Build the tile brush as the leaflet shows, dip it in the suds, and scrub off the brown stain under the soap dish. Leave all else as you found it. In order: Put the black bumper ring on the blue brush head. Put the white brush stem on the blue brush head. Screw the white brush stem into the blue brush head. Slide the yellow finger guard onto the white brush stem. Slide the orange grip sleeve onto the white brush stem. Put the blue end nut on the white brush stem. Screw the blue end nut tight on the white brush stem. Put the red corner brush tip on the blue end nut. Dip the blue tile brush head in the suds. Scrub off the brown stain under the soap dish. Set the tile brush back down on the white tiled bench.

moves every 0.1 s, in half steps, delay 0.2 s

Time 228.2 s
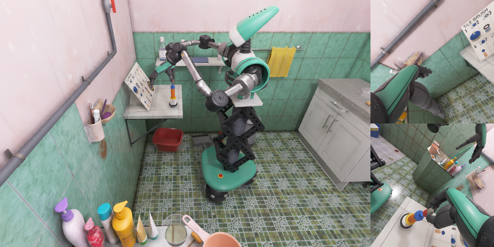C537 R474649592499600498505498400011t515533624i524558626m506558625r490543556l478542551e538601666 L466619507500600499600500502096t515512623i521394624m504394625r487393622l472396602e538623459

R500528500498500500500
R502524500
R502520500
R500516500
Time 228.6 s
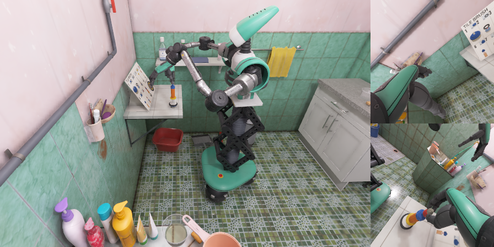C537 R474655592499600497505497400011t515533624i524558626m506558625r490543556l478542551e538604666 L466619507500600499600500502096t515512623i521394624m504394625r487393622l472396602e538623459

hold
R500508502
hold
hold
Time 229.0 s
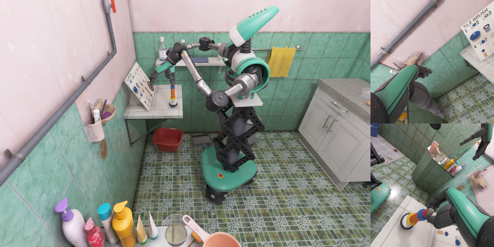C537 R474656592499600496505497400011t515533624i524558626m506558625r490543556l478542551e538604666 L466619507500600499600500502096t515512623i521394624m504394625r487393622l472396602e538623459

hold
hold
R500510500
R500516500
R500522500
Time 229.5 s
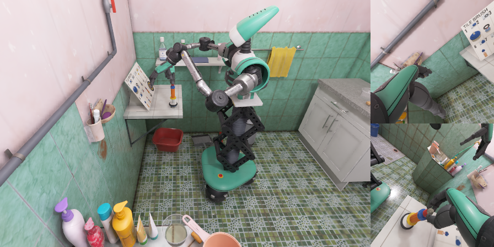C537 R474657592499600496505496400011t515533624i524558625m506558625r490543556l478542551e538605666 L466619507500600499600500502096t515512623i521394624m504394625r487393622l472396602e538623459

R500526502
R500530502e500504500
R500528502e500502500
R500528502
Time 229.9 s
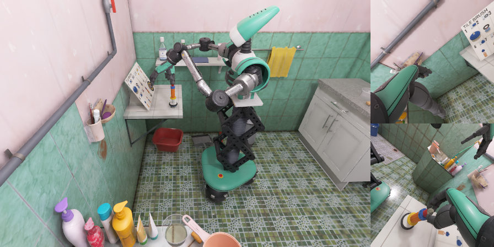C537 R474659592498600496505496400011t515532624i524558625m506558625r490543556l478542551e538605666 L466619507500600499600500502096t515512623i521394624m504394625r487393622l472396602e538623459

hold
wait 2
R498518502
R499508504
R498502502
